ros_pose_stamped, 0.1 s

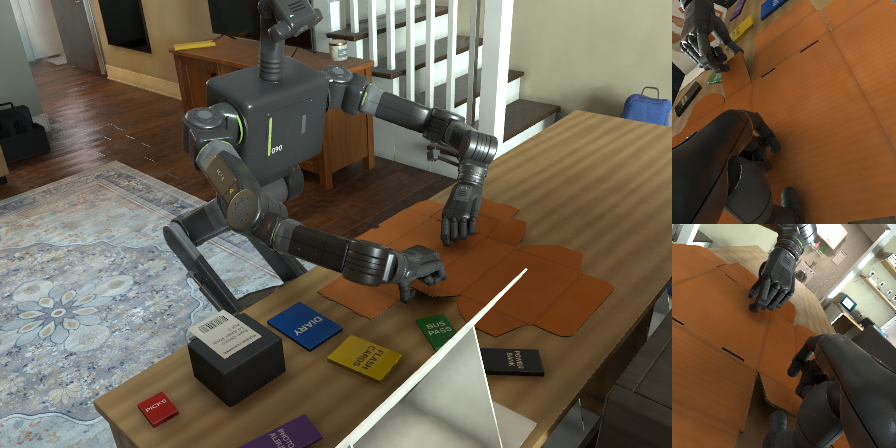R 679 -163 26, 3 37 -93, 6 93 37, 25, tips 16 19 106, 16 75 108, 6 43 74, -10 40 66, -22 39 60. L 600 59 -1, 1 0 -100, -25 97 0, 25, tips 16 -19 107, 16 -75 107, 6 -44 74, -10 -40 66, -22 -39 60. Base. Camera 1282 -980 728, -63 61 -48, 72 69 -6
right_pose: {position: {x: 0.6789, y: -0.1627, z: 0.0255}, orientation: {x: 0.033, y: 0.982, z: 0.187, w: 0.007}}
right_gripper: {position: 0.0253}
right_thumb: {thumb_x: 0.0163, thumb_y: 0.0188, thumb_z: 0.1061}
right_index: {index_x: 0.0163, index_y: 0.0750, index_z: 0.1076}
right_middle: {middle_x: 0.0059, middle_y: 0.0431, middle_z: 0.0745}
right_ring: {ring_x: -0.0100, ring_y: 0.0401, ring_z: 0.0656}
right_little: {little_x: -0.0216, little_y: 0.0391, little_z: 0.0599}
left_pose: {position: {x: 0.5998, y: 0.0594, z: -0.0011}, orientation: {x: -0.124, y: 0.992, z: -0.001, w: 0.003}}
left_gripper: {position: 0.0254}
left_thumb: {thumb_x: 0.0161, thumb_y: -0.0188, thumb_z: 0.1067}
left_index: {index_x: 0.0163, index_y: -0.0746, index_z: 0.1073}
left_middle: {middle_x: 0.0062, middle_y: -0.0438, middle_z: 0.0738}
left_ring: {ring_x: -0.0098, ring_y: -0.0402, ring_z: 0.0664}
left_little: {little_x: -0.0217, little_y: -0.0393, little_z: 0.0595}
base: {forward: 0.0000, left: 0.0000, turn_left: 0.000}

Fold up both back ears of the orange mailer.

right_pose: {position: {x: 0.6798, y: -0.1582, z: 0.0297}, orientation: {x: 0.047, y: 0.981, z: 0.187, w: 0.011}}
right_gripper: {position: 0.0251}
right_thumb: {thumb_x: 0.0168, thumb_y: 0.0193, thumb_z: 0.1058}
right_index: {index_x: 0.0161, index_y: 0.0751, index_z: 0.1076}
right_middle: {middle_x: 0.0060, middle_y: 0.0433, middle_z: 0.0738}
right_ring: {ring_x: -0.0100, ring_y: 0.0401, ring_z: 0.0654}
right_little: {little_x: -0.0214, little_y: 0.0391, little_z: 0.0601}
left_pose: {position: {x: 0.5991, y: 0.0599, z: -0.0047}, orientation: {x: -0.124, y: 0.992, z: 0.003, w: 0.001}}
left_gripper: {position: 0.0266}
left_thumb: {thumb_x: 0.0162, thumb_y: -0.0191, thumb_z: 0.1063}
left_index: {index_x: 0.0164, index_y: -0.0759, index_z: 0.1087}
left_middle: {middle_x: 0.0055, middle_y: -0.0435, middle_z: 0.0736}
left_ring: {ring_x: -0.0099, ring_y: -0.0408, ring_z: 0.0658}
left_little: {little_x: -0.0215, little_y: -0.0393, little_z: 0.0595}
base: {forward: 0.0000, left: -0.0001, turn_left: 0.000}
